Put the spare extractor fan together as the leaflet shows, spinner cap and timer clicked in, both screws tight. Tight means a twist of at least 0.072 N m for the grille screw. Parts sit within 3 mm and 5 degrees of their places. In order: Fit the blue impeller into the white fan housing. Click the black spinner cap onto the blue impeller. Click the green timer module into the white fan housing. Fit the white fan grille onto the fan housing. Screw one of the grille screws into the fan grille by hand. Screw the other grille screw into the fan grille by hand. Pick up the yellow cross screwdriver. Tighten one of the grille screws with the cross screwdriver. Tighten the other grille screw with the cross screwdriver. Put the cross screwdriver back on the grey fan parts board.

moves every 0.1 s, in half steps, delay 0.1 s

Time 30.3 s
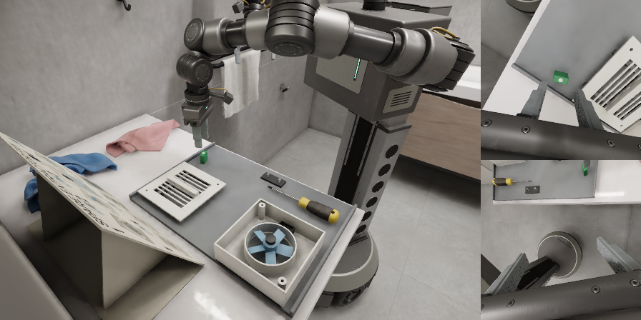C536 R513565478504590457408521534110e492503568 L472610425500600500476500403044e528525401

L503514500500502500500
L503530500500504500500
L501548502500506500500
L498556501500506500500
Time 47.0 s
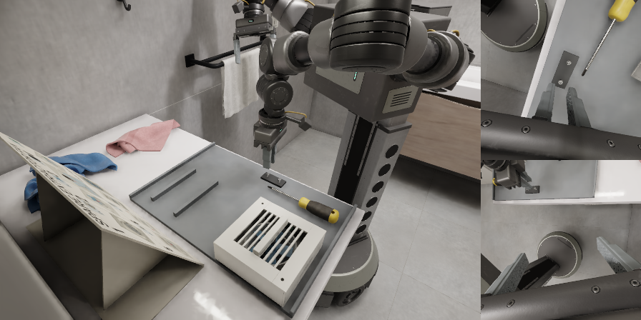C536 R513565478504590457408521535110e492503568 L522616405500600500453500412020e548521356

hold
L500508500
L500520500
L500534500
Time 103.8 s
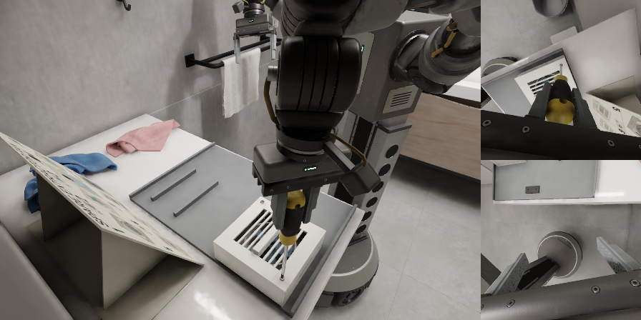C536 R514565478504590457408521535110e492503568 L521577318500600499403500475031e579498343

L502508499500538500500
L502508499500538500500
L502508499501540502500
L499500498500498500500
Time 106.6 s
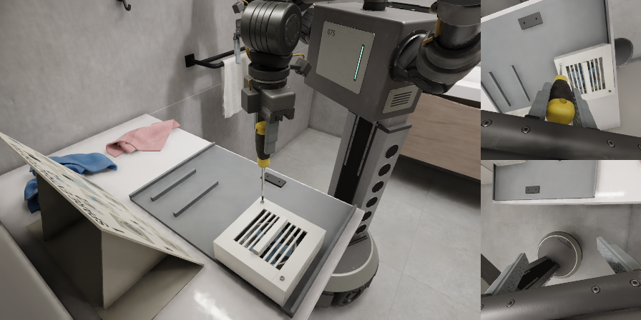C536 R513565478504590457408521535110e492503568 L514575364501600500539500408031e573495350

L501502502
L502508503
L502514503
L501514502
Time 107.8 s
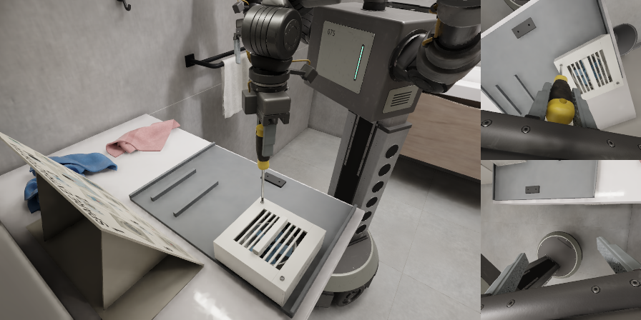C536 R514565478504590457408521535110e492504568 L514576365500600499500499400031e574494350

L502508503502630499500e503486510
L502508503502628499500e500500500
L502508503502628499500e500502497
L504508502502628499500e502502496
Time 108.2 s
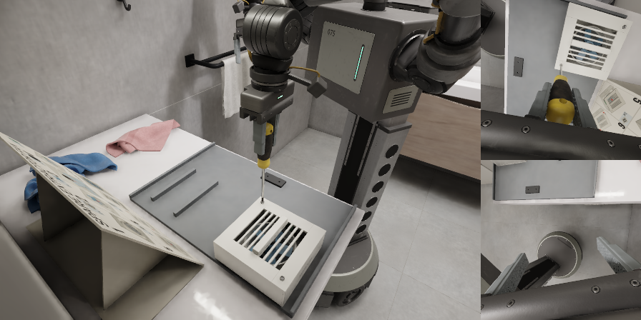C536 R514565478504590457408521534110e492504568 L514576366500600499424499435031e574492352

L504508502502628499500e502506493
L506506501502626499500e504502495
L506506501502626499500e504506492
L506506501502628499500
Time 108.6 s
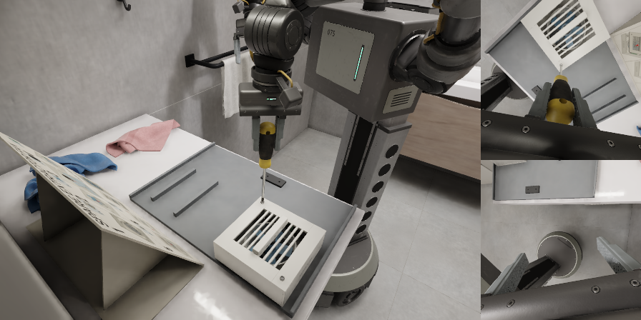C536 R513565478504590457408521534110e492503568 L515577366499600499401499517031e575492351

L506506498503626498500
L505506496503628498500e503508490
L505506496503628498500
L503506498503628498500
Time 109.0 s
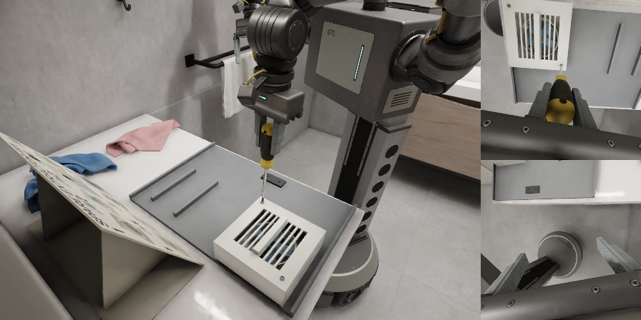C536 R513565478504590457408521535110e492503568 L516577366499600499449500586031e576492350

L503506498503628498500e499506496
L502508496500628497500
L500508497500628497500e495510494
L500508497502626496500e495508496
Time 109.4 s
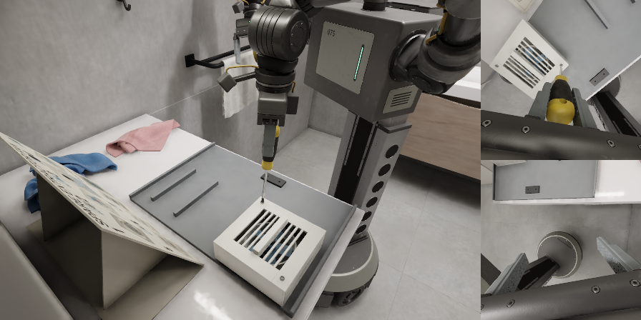C536 R514565478504590457408521535110e492503568 L516577365499600499533501594031e576492350

L499508496502628496500
L499506496502620496500e494506499
L500498497502580499500
L502492499502526499500
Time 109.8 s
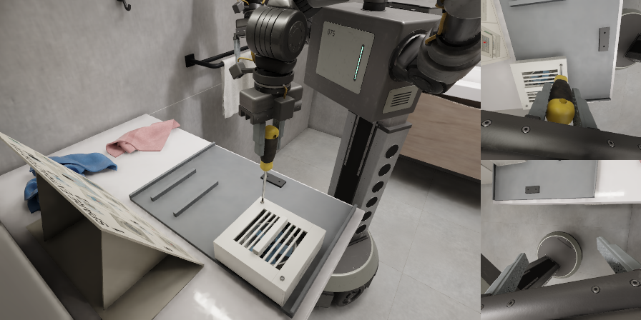C536 R513565478504590457408521535110e492504568 L515577364499600500592501540031e576493350

L503490500500460497500
L505492504500410497500e499502498
L504498505500382500500e500508493
L502500503500378500500
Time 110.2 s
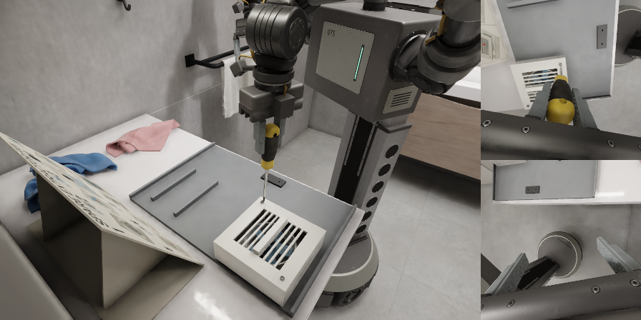C536 R513565478504590457408521535110e492503568 L516575365500600500573500568031e576493349

L502500503500376500500
L500500503500378500500e500500500
L499500506500376500500
L499498506499374498500e497500502
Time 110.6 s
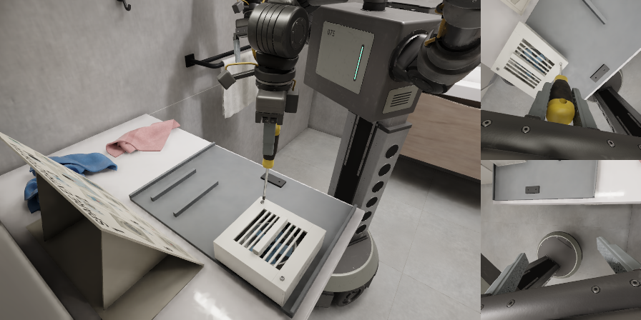C536 R513565478504590457408521535110e492503568 L516576365500600501498499600031e575495348

L499498506499374498500e499494506
L497500502500376500500
L497500502500376500500e497500502
L498500501500374500500e496496505
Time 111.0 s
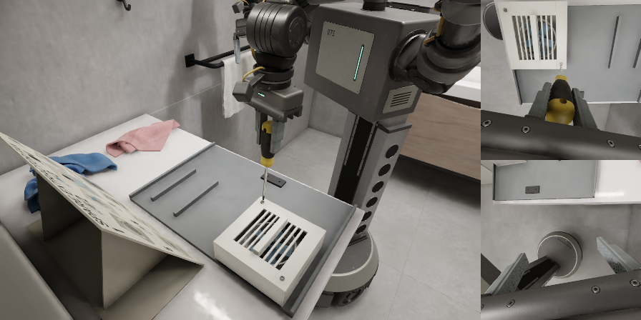C536 R513565478504590457408521535110e492503568 L516576366500600500423500563031e575495348

L496498501500376500500
L496498501500374500500e495500504
L497500500500376500500e495496506
L496500498499374498500
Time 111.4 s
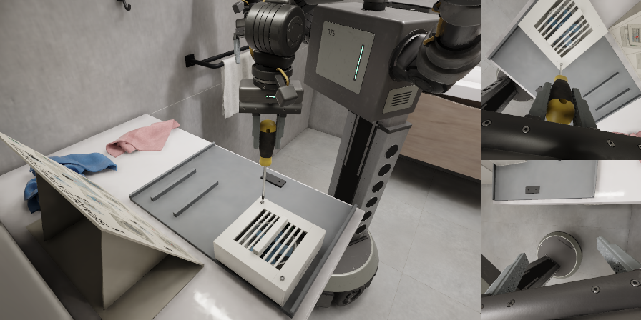C536 R513565478504590457408521535110e492503568 L515576366500600500401500483031e574494349

L498500497499376498500e494502502
L498500497500376500500e498498504
L498498497500374500500
L500498497500374500500e501498502
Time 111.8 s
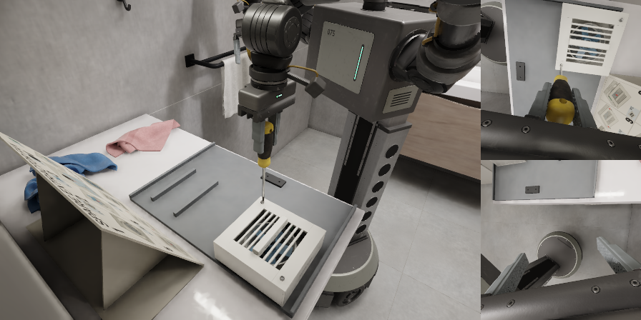C536 R513565478504590457408521535110e492503568 L514576366500600499448500414031e573495350

L500500497500376500500e503498500
L500500497500386500500
L500506497500424500500
L502514499
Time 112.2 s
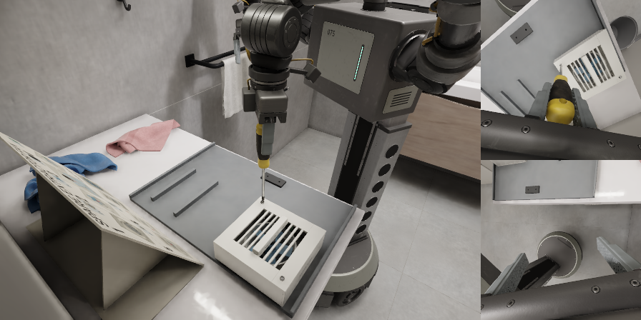C536 R513565478504590457408521535110e492503568 L514576365500600500526500404031e573496349

L502512499500494500500
hold
hold
hold
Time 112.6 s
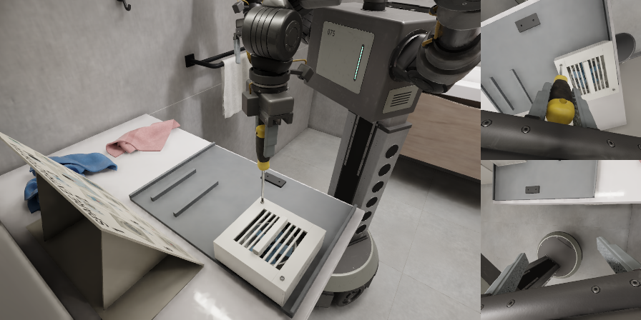C536 R514565478504590457408521535110e492503568 L514577365500600500533500406031e573496348

L501506502502548499500
L500506503502596499500e498486511
L501506504500622500500
L501506504499626498500
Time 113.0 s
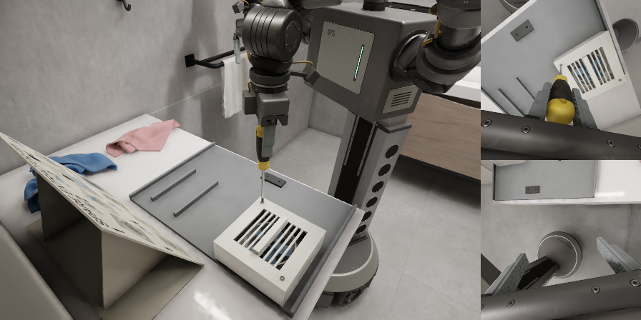C536 R514565478504590457408521535110e492503568 L514577365500600500494500400031e574494350

L501506504499626498500e501484514
L502506503502626499500e501496504
L504506502502628499500
L504506502502626499500
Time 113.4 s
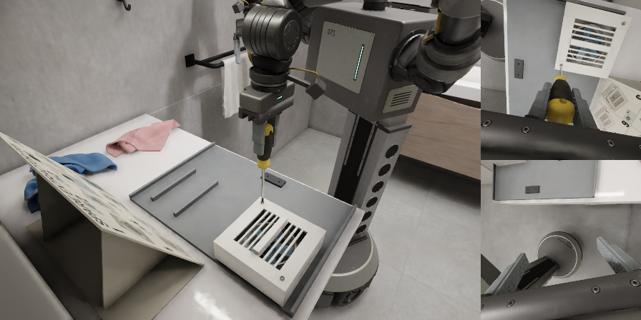C536 R513566478504590457408521534110e492504568 L514577366500600499421499439031e574492351

L506506501502628499500e502506493
L506506501502628499500
L506506501502626499500
L506506501502626499500e504504495
